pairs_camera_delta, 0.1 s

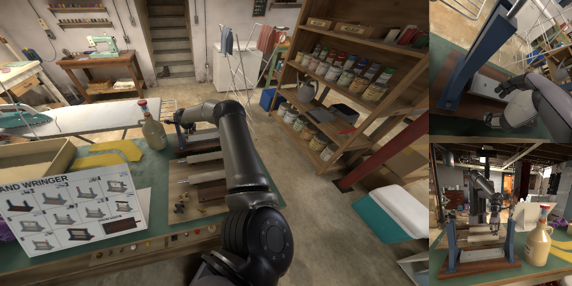R -145 -45 816, -11 76 64, 27 -60 76, 38, tips 12 14 104, 20 65 105, 6 65 105, -8 34 55. Base. Head -56 46. Camera 684, 0 -70 -72

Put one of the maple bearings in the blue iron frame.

position x=+4 y=+19 z=-15 rotation rx=-3.6 ry=+6.6 rz=+11.0 grip=+1 thumb thumb_x=+0 thumb_y=-1 thumb_z=+0 index index_x=+0 index_y=+0 index_z=-1 middle middle_x=+0 middle_y=+0 middle_z=+0 ring ring_x=+0 ring_y=+0 ring_z=+0 | base forward=+0 left=+0 turn_left=+0.0
